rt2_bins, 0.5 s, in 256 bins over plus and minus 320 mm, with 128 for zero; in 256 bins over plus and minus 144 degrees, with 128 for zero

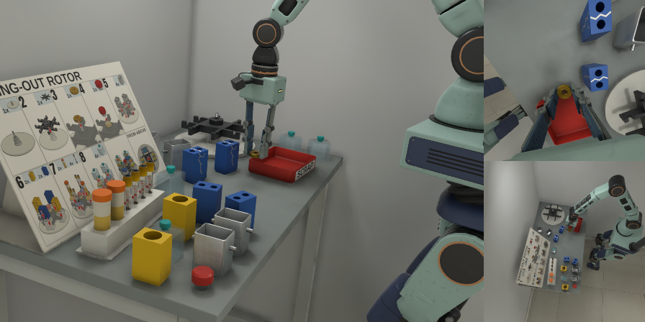R 471 121 82, 1 0 -100, 100 6 1, 33. Base. Camera -206 1130 468, 55 -77 -33, -79 -60 9

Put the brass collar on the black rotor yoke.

0 165 109 155 128 128 123 203 128 128 128
